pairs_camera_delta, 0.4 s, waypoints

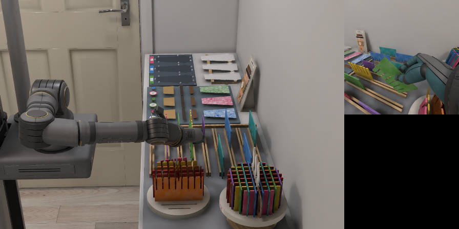R 60 75 1666, -1 26 97, 100 -6 3, 0, tips 12 33 105, 18 45 105, 4 45 105. Base. Camera 1811, 0 -87 -49

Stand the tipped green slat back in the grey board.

position x=+5 y=+4 z=+23 rotation rx=-21.6 ry=+1.4 rz=-0.3 thumb thumb_x=+0 thumb_y=+10 thumb_z=-4 index index_x=+0 index_y=-5 index_z=-2 middle middle_x=+0 middle_y=-5 middle_z=-2 | base forward=+0 left=+0 turn_left=+0.0
